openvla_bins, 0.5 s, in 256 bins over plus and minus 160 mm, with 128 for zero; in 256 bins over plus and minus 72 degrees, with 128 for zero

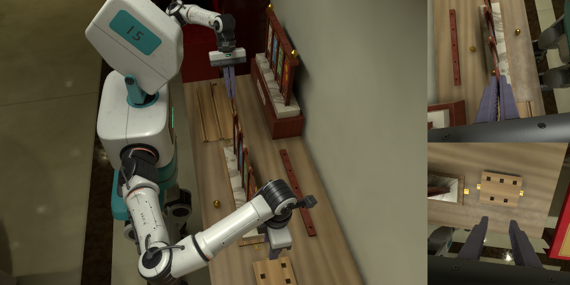R 157 286 974, 5 65 76, 15 75 -65, 40. L 66 -183 1358, 11 91 41, -99 15 -6, 5. Base. Camera 2029, -6 -65 -76

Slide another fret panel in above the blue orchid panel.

128 128 128 128 128 128 79 149 196 71 128 128 128 0 128 128 128
